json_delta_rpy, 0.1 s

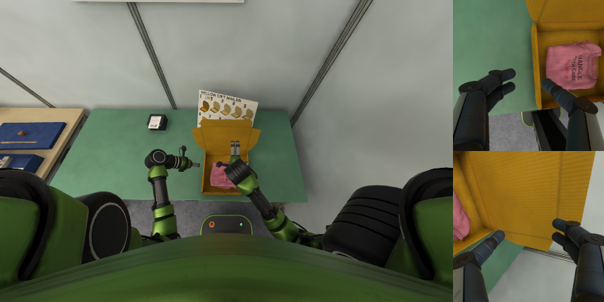R 454 -41 323, 90 -1 -43, 43 -1 90, 72, tips 0 -45 145, 12 44 147, -12 44 147. L 428 198 211, 34 -14 -93, -17 -98 8, 39, tips 0 29 145, 12 -28 147, -12 -27 147. Base. Head 0 62. Camera 96 0 993, 47 0 -88, 0 -100 0

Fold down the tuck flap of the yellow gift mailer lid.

{"right": {"position": {"x": 7.7, "y": 2.2, "z": 11.4}, "rotation": {"roll": 0.0, "pitch": -1.5, "yaw": 0.0}, "grip": 0.58}}
